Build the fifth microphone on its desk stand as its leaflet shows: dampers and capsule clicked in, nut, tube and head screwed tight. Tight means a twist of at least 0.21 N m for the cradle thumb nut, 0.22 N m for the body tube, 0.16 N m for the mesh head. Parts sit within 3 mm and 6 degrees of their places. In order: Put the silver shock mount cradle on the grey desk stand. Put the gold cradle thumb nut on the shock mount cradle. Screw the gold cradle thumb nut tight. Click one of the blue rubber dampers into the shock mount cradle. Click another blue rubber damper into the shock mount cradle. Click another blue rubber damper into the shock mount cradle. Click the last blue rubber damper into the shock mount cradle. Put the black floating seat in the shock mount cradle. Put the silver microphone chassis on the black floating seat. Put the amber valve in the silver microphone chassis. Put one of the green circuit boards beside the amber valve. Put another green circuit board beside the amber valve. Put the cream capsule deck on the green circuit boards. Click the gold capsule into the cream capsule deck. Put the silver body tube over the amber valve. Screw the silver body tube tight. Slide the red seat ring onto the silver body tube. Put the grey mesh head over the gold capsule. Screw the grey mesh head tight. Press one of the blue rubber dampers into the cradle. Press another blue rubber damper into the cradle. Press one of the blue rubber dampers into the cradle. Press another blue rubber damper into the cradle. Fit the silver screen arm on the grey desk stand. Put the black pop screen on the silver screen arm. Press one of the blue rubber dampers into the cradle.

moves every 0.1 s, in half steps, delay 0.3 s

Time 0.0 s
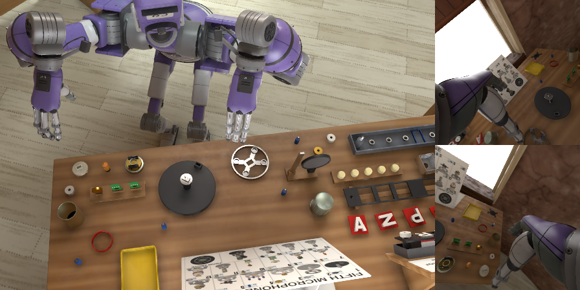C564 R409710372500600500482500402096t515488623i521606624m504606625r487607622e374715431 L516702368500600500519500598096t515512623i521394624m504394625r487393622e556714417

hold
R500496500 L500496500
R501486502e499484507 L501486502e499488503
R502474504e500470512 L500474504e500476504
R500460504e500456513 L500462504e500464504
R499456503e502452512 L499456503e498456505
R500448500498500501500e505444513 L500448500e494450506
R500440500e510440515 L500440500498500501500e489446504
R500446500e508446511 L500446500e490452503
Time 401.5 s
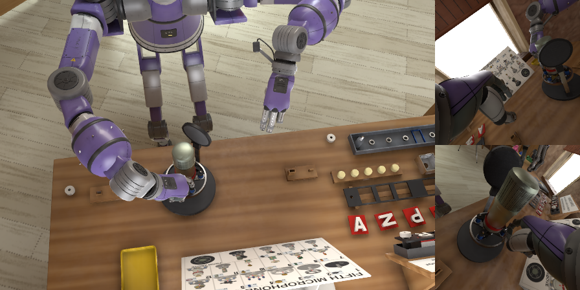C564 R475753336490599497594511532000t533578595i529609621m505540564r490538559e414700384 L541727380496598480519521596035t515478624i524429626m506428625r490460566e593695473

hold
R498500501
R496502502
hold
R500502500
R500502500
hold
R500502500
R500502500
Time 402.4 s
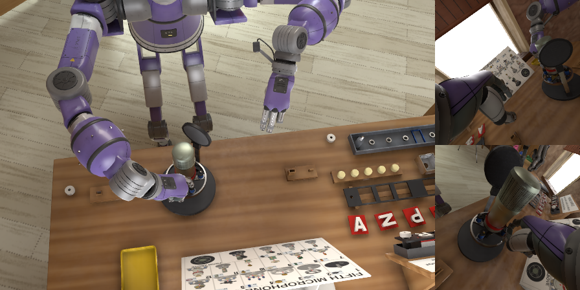C564 R474753336490599497594511532000t533578595i529609621m505540564r490538559e414701384 L540727380496598480519521596035t515478624i524429626m506428625r490460566e593695473

R500504500
hold
Ri500501500
R500502500
R500504500
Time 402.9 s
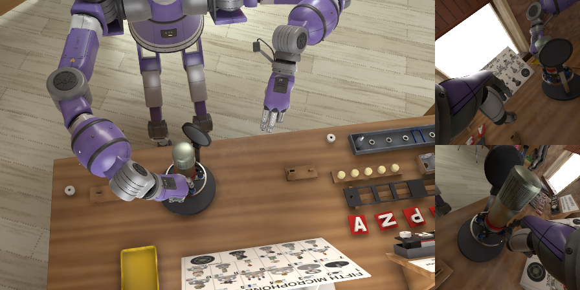C564 R475754336490599497594511532000t533578595i529609621m505540564r490538559e414701384 L541727380496598480519521596035t515478624i524429626m506428625r490460566e593695473

hold
R500504500
hold
R500506500i500499500
hold
R500500500500500500500
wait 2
Ri500499501
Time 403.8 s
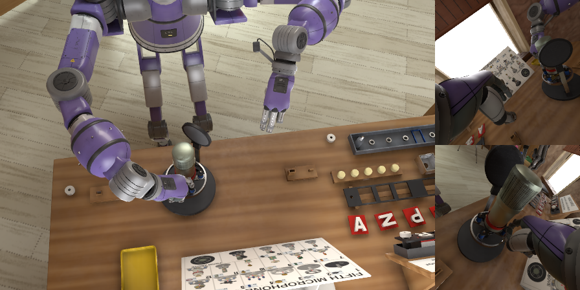C564 R475754336491600497594510532000t533578595i529610621m505540564r490538559e414701384 L540727381496598480519521596035t515478624i524429626m506428625r490460566e593695473

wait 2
R500498500
R500476500500504500500
R496452500500512500500
R481436506501534493500i500501500
R465440515500556488500
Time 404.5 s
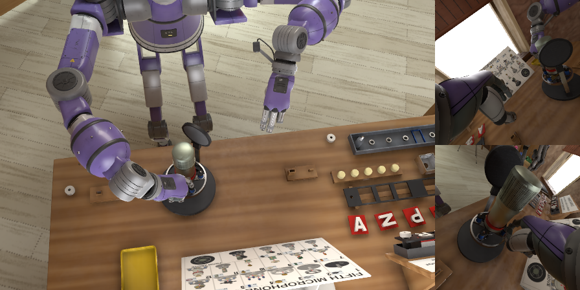C564 R475753336491600498595510531000t533578595i529609622m505540564r490538559e413701384 L541727380496598480519521596035t515478624i524429626m506428625r490460566e593695473

R454452520500570484500e372468538
R452464524499572482500e379468546
R453474526498572483500e390470553
R453480526496570484500e405476556
R453480526494570485500e418474558
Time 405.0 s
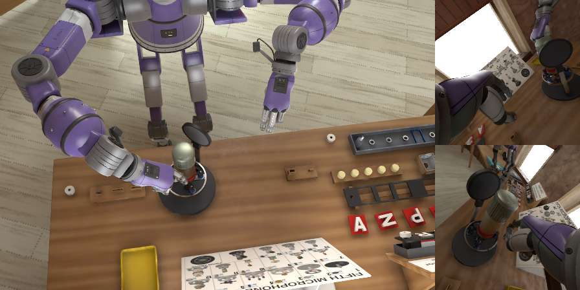C564 R468740339498600500599502490000t533578595i529610622m505540564r490538559e395694389 L540727380496598480519521596035t515478624i524429626m506428625r490460566e593695473

R448488531494570485500e426476561
R447486533491570487500
R442486536489566488500
R426480540491552491500
R410478547494534494500
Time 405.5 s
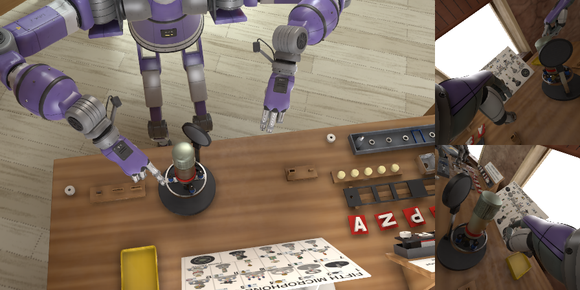C564 R455736346509599492574488434000t533578595i529610622m505540564r490538559e371687403 L540727380496598480519521596035t515478624i524429626m506428625r490460566e593695473

R398476551499518498500
R398476551
R412480543501500502500
R434486534
R464492517
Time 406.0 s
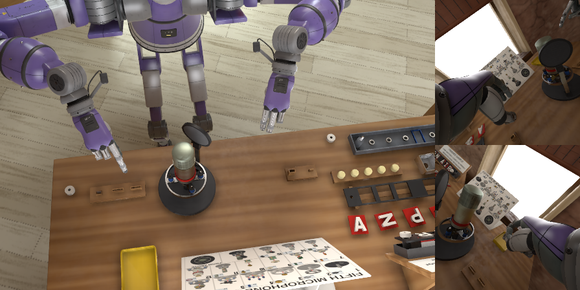C564 R433730357510598482546479414000t533578595i529610622m505540564r490538559e354691422 L540727380496598480519521596035t515478624i524429626m506428625r490460566e593695473

hold
hold
hold
hold
hold
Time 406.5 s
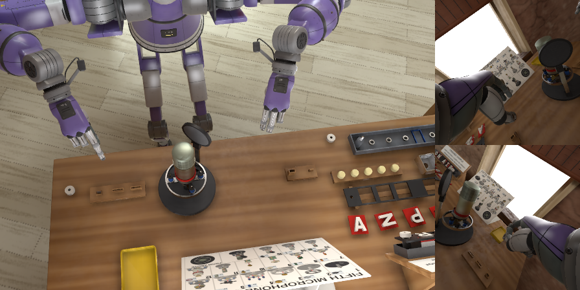C564 R422727363510598482547480414000t533578595i529610622m505540564r490538559e346697437 L541727381496598480519521596035t515478624i524429626m506428625r490460566e593695473

hold
hold
hold
hold
hold
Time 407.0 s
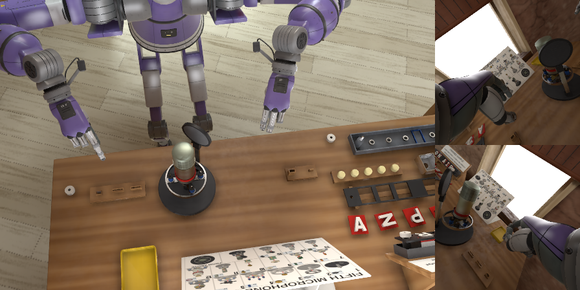C564 R422727363509598482547480414000t533578595i529610622m505540564r490538559e346697437 L541727380496598480519521596035t515478624i524429626m506428625r490460566e593695473

hold
hold
hold
hold
hold
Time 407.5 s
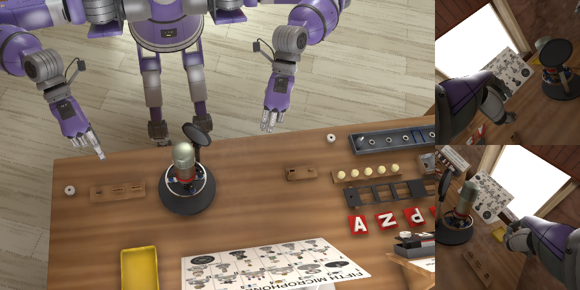C564 R422727363509598482547480414000t533578595i529610622m505540564r490538559e346697437 L540727380496598480519521596035t515478624i524429626m506428625r490460566e593695473

done
